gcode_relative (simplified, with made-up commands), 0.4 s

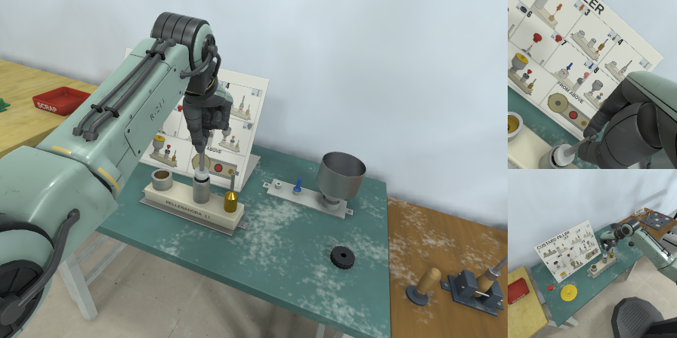R 541 60 210, 0 0 -100, 99 13 0, 0, tips 20 42 149, 22 68 150, 8 54 76, -14 52 67. Camera 56 -210 545, 78 23 -58, 36 -93 11

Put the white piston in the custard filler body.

G91 G1 X-0.1 Y0.2 Z-9.1
M100 (thumb) 1.3 0.0 -0.7
